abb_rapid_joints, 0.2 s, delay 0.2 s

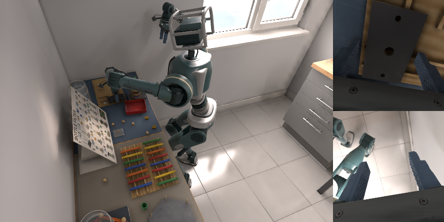R joints 118 72 -68 121 -57 115 20, 301 -288 340, 14 11 -98, 64 -77 0, 60. L joints 101 14 -122 75 -70 66 96, 529 77 30, -1 0 -100, 67 -74 -1, 84. Torso joints 332. Base. Camera -175 1040 979, 23 -69 -69, -94 -33 2
T_ROB_R: MoveAbsJ [117.7,71.9,-68.2,120.8,-57.0,114.8,20.5], vmax, fine, tool0;
T_ROB_R: g_MoveTo 59.7;
T_ROB_L: MoveAbsJ [101.4,13.9,-122.2,75.0,-70.0,65.7,95.9], vmax, fine, tool0;
T_ROB_L: g_MoveTo 83.8;
Set_torso [331.8];
Set_base [0.0,0.0,0.0];

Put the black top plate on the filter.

T_ROB_L: MoveAbsJ [100.8,13.8,-122.4,74.8,-70.3,65.2,96.0], vmax, fine, tool0;
T_ROB_L: g_MoveTo 63.6;
